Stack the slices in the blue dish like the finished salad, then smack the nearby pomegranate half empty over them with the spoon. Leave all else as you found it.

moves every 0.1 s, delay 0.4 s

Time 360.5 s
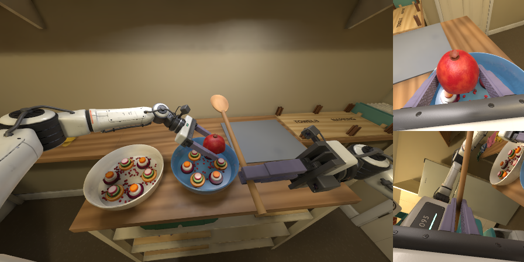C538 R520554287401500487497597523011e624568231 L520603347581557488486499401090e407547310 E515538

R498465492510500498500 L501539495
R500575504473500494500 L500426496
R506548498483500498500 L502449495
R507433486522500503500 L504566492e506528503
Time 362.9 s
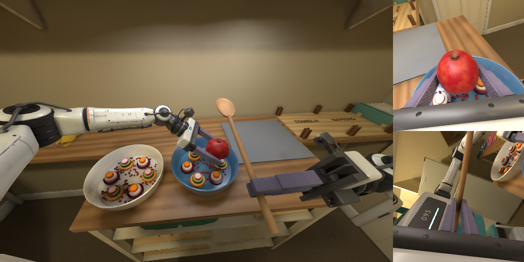C538 R522554280401501487498597523011e627565224 L522602340580559487485499401090e406544310 E515538

R495446489516501499500 L498558494
R497556501479500495500 L497446495
R503571502475500497500 L500425495
R504470489510500502500 L500530493e501510501
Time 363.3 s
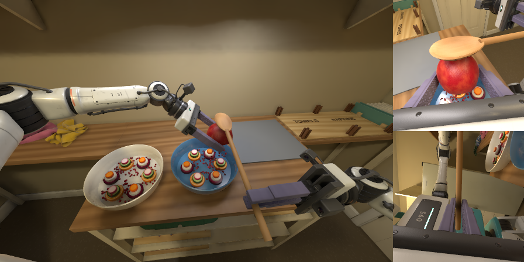C538 R523564280401498487497600509012e625568224 L522586339579560488485499401090e404534309 E515538

R500423487524500502500 L498579495e500543501
R493511496494499497500 L496492495e492506496
R493582503470500496500 L497416496e491463494
R503508493497500501500 L499489495
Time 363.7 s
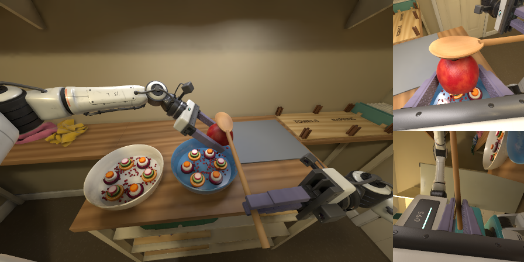C538 R523569279401499487498600503014e626568223 L522581337580559488486499401090e402533308 E515538

R509416487528500503500 L500588494
R500454493519500500500 L496571496
R492538502497500499500e496510502 L497503498
R495550503491500500500 L500478499
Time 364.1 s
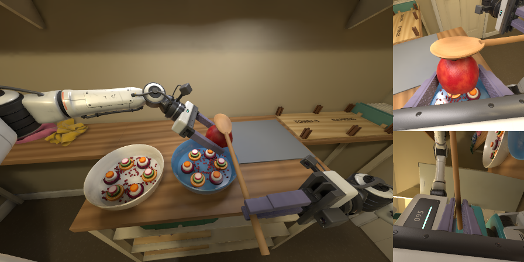C538 R522571277401499487499600499018e627567222 L521578335580559489486500401090e401535307 E515538

R498520501
R499503501
hold
hold
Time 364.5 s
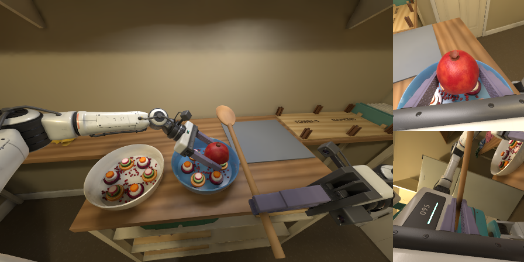C538 R522564275401500487498599516011e628564219 L521597334581558488486499401090e401545307 E515538

hold
hold
R500499499501500501500
hold
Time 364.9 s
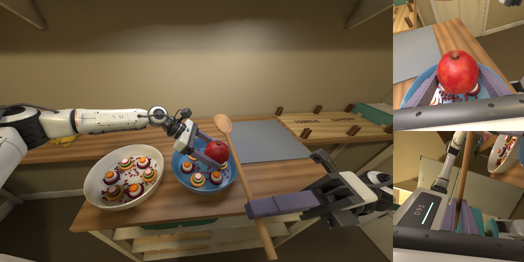C538 R522566275401501487499599515011e628565220 L521597334580558487486498401090e401544307 E515538

R500499500
hold
L500499500
R498481497504500500500 L500508500
R494442491512499501500 L500526500500500499500
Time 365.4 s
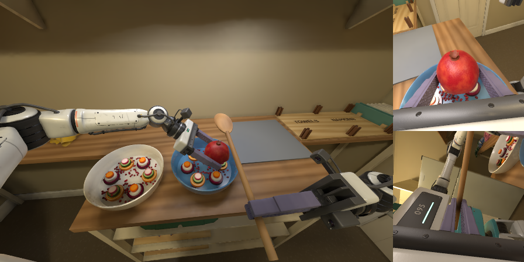C538 R522566275401500487498599515011e628565219 L520597334580558487486498401090e401544307 E515538

R494461492504499500500 L500502499500500498500
R500551504476499497500e501498500 L499426499e491465496
R505587508468500498500e492524500 L497404497e491452495
R503497494502500501500e499507494 L497504495e497498498
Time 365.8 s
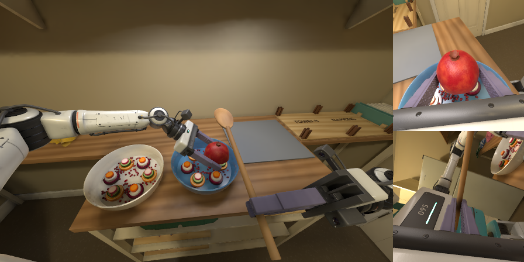C538 R521559274401501487498598520011e628565220 L520600334580558487485498401090e401545307 E515538

R497418486526501501500e509477494 L498584495e503541500
R492481494503500497500e504490498 L495521496e495513497
R493583506470500495500e492523504 L495417497e490463493
R500548500483500499500 L497449496e494472496
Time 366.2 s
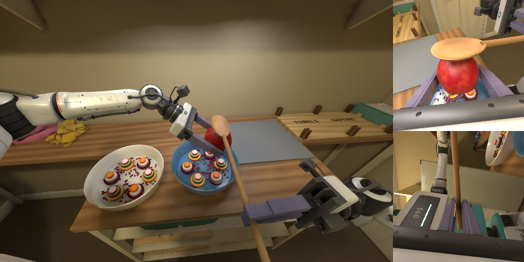C538 R521571274401498485497600502016e627566221 L520579333581558488486500401090e399536306 E515538

R505438489520500503500 L498561495e502528501
R502420490528501501500 L496593497e502547501
R495501497507500499500 L496534498e499516499
R495552504491500499500 L499484498
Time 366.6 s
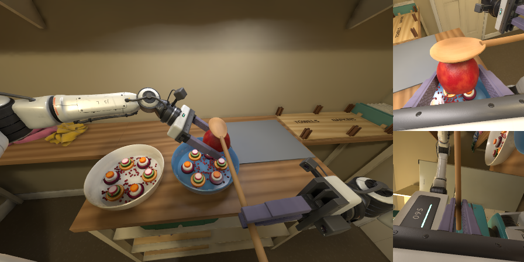C538 R519573273401499485499600498020e627566220 L518577332581557488486500401090e397537305 E515538

R497537502 L501483499
R498510501
hold
hold
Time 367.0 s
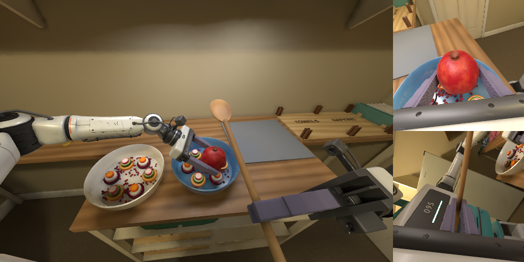C538 R519560270401501485498598520011e629561218 L518598330582556488486499401090e398546305 E515538

L500500500
R500480497504501501500 L499509500
R500441492511502502500 L499527500
R499459493504502501500 L499503500
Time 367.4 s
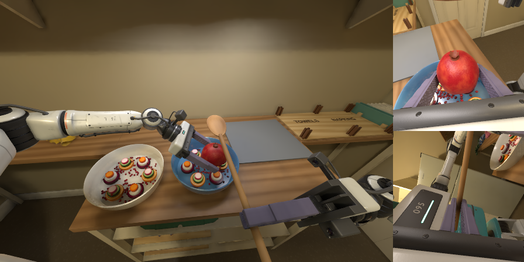C538 R518565271401501485499599516011e628565219 L518596330581557487485499401090e397543305 E515538

R498548504478501498500 L498430499
R499592508466500498500 L497400498e491453494
R498508496497500501500 L496492497e497492498
R497415487526501500500 L497585497e503538502
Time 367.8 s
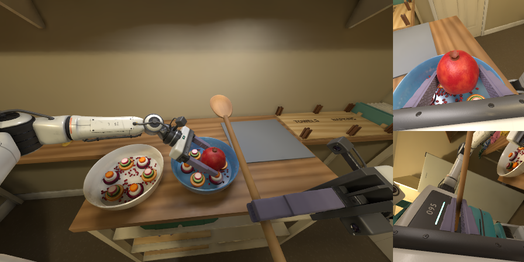C538 R518550269401502488499597525011e629561218 L517603330581557487485498401090e398546305 E515538

R494465494509501496500 L495540496
R493573506474500494500 L494429498
R497565504477500498500 L496432498
R499459492513500502500e504487499 L496540497e500514500
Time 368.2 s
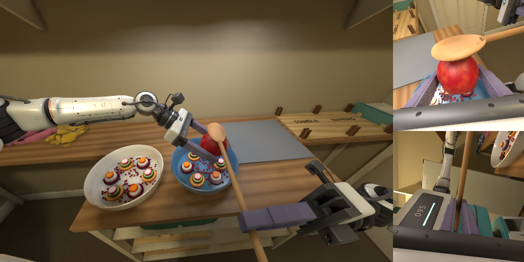C538 R517560270401498488496599512012e627566218 L516590330580558487485499401090e395537304 E515538

R498413490529501502500e509472499 L495596498e504541501
R496482495512499500500e502493501 L495548498
R498549504493500499500e494516502 L499489499
R500543503492500500500e495515501 L501480500
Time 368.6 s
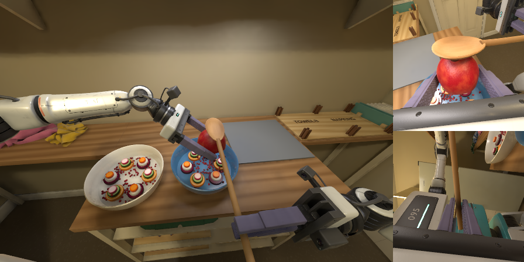C538 R515568270401499488499600503014e627567218 L514582329580558488486499401090e392536302 E515538

R499514501497500500500e498504501 L500494499
Re500499501
hold
R501499499501500500500
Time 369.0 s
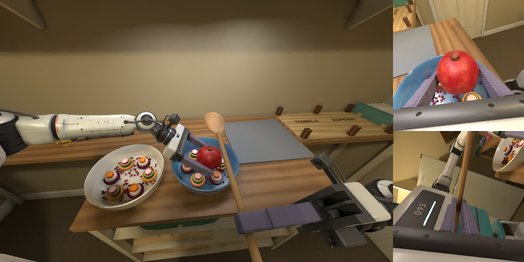C538 R514564269401500488498599515011e628564218 L513597328581557488486499401090e393544302 E515538

hold
R499484498504500501500 L499507500500500501500
R498445494511500502500 L499525500501500504500
R497453494506499501500 L499508500501500505500
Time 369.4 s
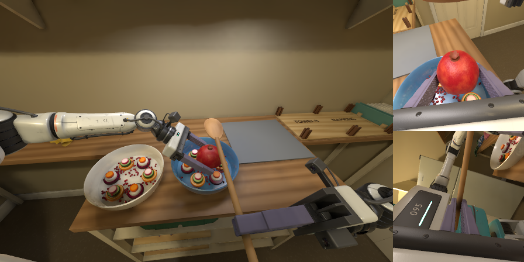C538 R514566269401501488499599514011e628565218 L513597328581557487486499401090e393543302 E515538

R498541504480499498500 L497435501
R499591511467500497500 L495401501e493456493
R498508498497500501500 L495492498e496493497
R496418490527501501500 L497583498e502536503
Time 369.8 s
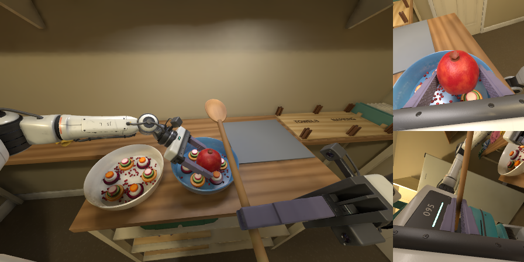C538 R514551267401501488498597524011e629562218 L513603328579560487485498401090e394544303 E515538

R493475497507501497500e505487502 L494529499
R492580508471500495500e492520505 L493420500
R498547503482500499500 L495449499
R501435491521500503500 L497564498
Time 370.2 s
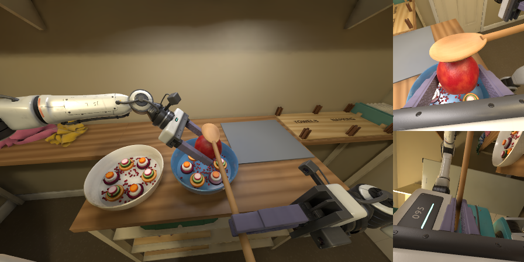C538 R513560268401498487496599513012e627568220 L511591328577562488485499401090e392535302 E515538

R499425493527501500500 L495590500
R495510499504500498500 L495528499
R497553504491500499500 L499482499
R499533502494500500500 L501485499
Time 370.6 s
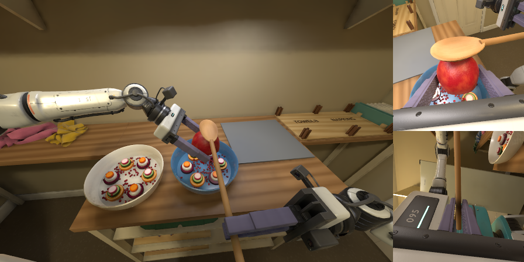C538 R511565269401498487497600506012e626568221 L509585329577563488486499401090e390533301 E515538

R499508501
R499500500500500499500
L500500499
hold
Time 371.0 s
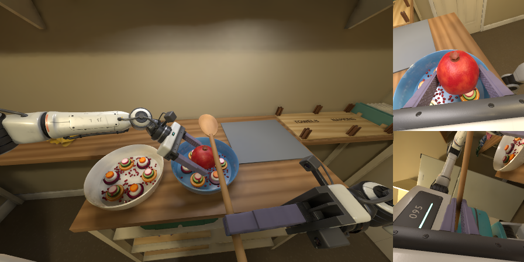C538 R510565269401500488498599515011e627567221 L508597328578562488486499401090e390542300 E515538

hold
R497458495509499502500 L500519500501500502500e504503503
R495434491512498502500 L499525500501500503500e505502504
R497509501489499498500 L498461501e498480498
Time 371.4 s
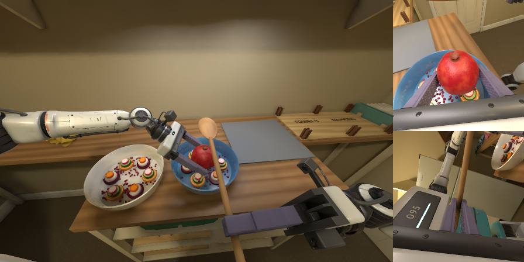C538 R510566268401501488499599515011e627567221 L508597328578561488486499401090e391542300 E515538

R501594513465500496500 L496393503e491458491
R501541505486500500500 L496455501e495482495
R497428492524501502500 L497571500e502528504
R493445496516501498500 L494557500
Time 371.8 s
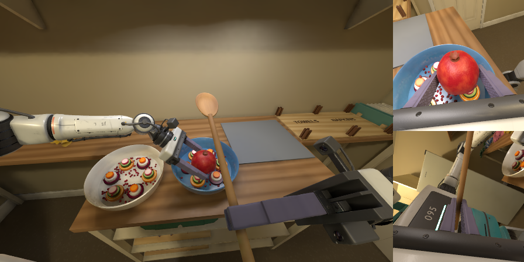C538 R509551267401502486499597523011e628563223 L508602328576564488485498401090e392543301 E515538

R491555507479500495500 L493446501
R496571508475501497500 L495425502
R502470496510500501500e503490503 L497529500e501508501
R502415494529500502500e510469507 L497593502e504535505
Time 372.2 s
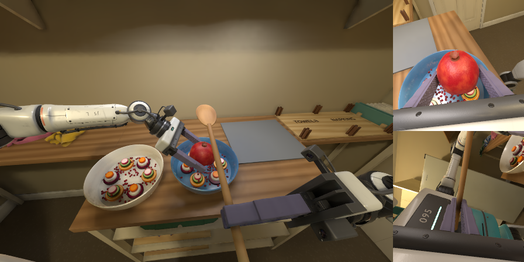C538 R508552268401500486497598521011e627566224 L506599328576564487485498401090e391538300 E515538

R496481498513500500500e502492503 L495551500
R495549504493500499500e493519499 L498490499
R498544502491500500500e493518499 L501480499
R499514501e498505499
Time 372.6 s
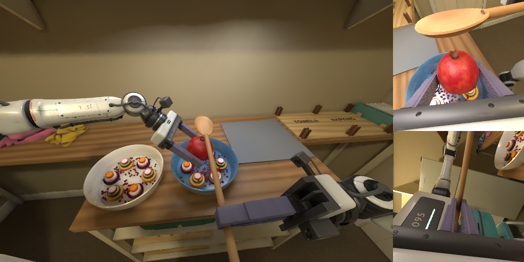C538 R507556269401500487498599517012e625568226 L504595330576564488485499401090e389536299 E515538

Re500498501
hold
R500500499501500500500
R498488498503499501500 L500505500499500498500
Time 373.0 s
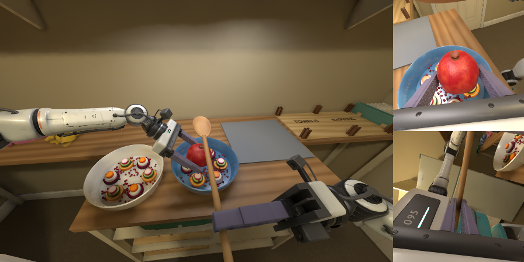C538 R505565270401500486498599514011e625570226 L504597330576564489486500401090e389540299 E515538

R492450493510499502500 L501521500498500492500
R490447492508499501500 L500512500497499488500
R498527504484499497500 L498446502498499491500
R507595516465499497500 L497394503e492462493
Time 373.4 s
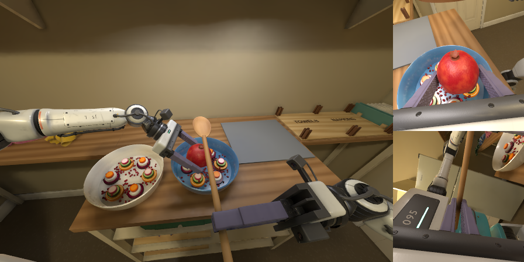C538 R505565270401501486499599515011e625569226 L504597330577563488486499401090e389540299 E515538

R505531506490500500500 L498468502
R495423493525501502500e508472511 L498576502
R490445496515501498500 L495558502
R494553509480500495500 L495450503
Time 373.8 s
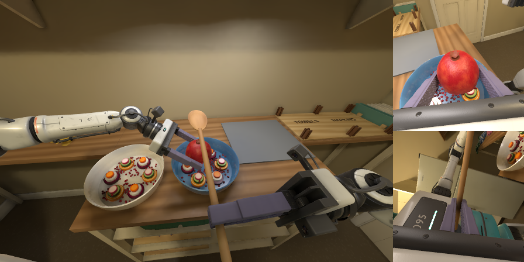C538 R504565271401501484500600505012e626567229 L504585331584552487487498401090e387544296 E515538

R502577512472501497500 L497421503
R504481499506500501500 L498520501
R500419494526500502500 L497583504e508531506
R493496503500500498500 L495508504
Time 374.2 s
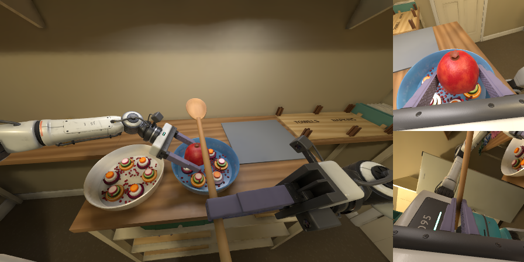C538 R502557271401502485500599514011e626566231 L502593331585551487486497401090e387546296 E515538

R491585513470500496500 L497414504
R501528505490500500500e495511501 L498470503
R511421495526501503500e511471504 L499580503e509528505
R504438497524501501500e509475504 L497583502
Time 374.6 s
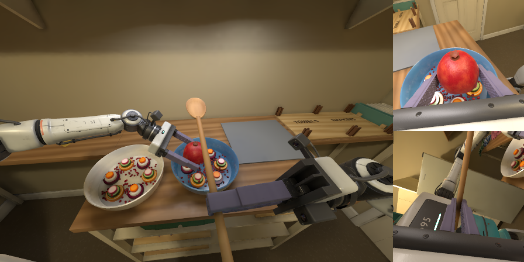C538 R502553272401502485499598519011e625567232 L501598333584552486485496401090e387546296 E515538

R492526502500500499500e495510502 L497514499
R492553504490500500500e490523500 L500480499
R497526501e495511499 L501488499
R499505501e499500500
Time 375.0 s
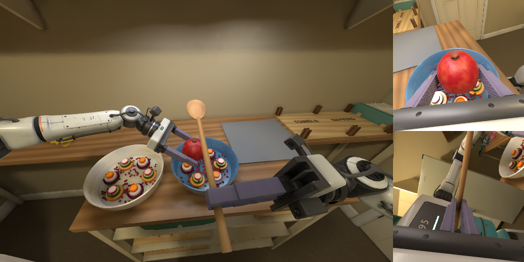C538 R503551274401501485498597523011e623568234 L500601335584553486485497401090e387545297 E515538

Re500499501
hold
R500499499501500500500
R500498499 L499500500
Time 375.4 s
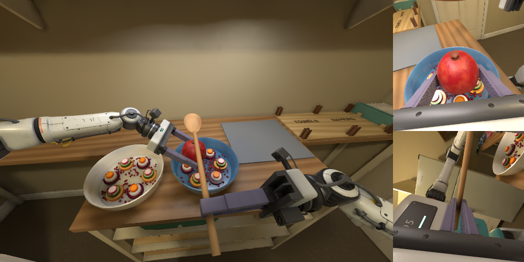C538 R500566275401500485498599514011e621572234 L500596335584553487486498401090e387545296 E515538

R498469497507500501500 L499513500500500501500
R496432492513501503500 L500529500501500501500
R498484499497501500500 L500482502
R503581514468501496500 L499403504
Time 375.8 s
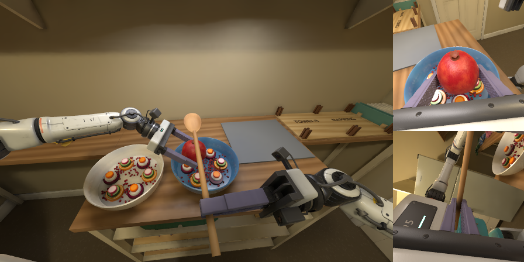C538 R500566275401501485499599515011e621572234 L500596335584553487486498401090e387545297 E515538

R505569513475500499500 L498426504e497472498
R500459498515500502500e503485508 L499541503e505512504
R495426496522501499500e509467515 L499576504e507528505
R496519506490500495500e498500504 L497484505e499495499
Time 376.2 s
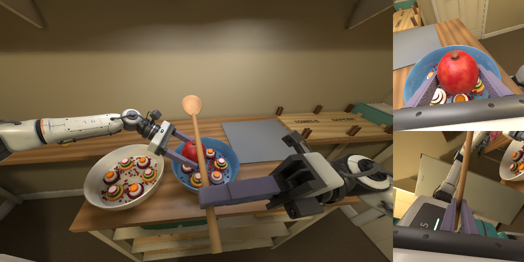C538 R500559275401501486500599513011e623567236 L500591336584553487486498401090e387546296 E515538

R501584514469500495500e490526496 L499414505e496468498
R505507503497500500500e499503500 L501492503e502495502
R503417496527501503500e509471509 L501585504e509533507
R497474503506501499500e503488505 L498531505e503514502
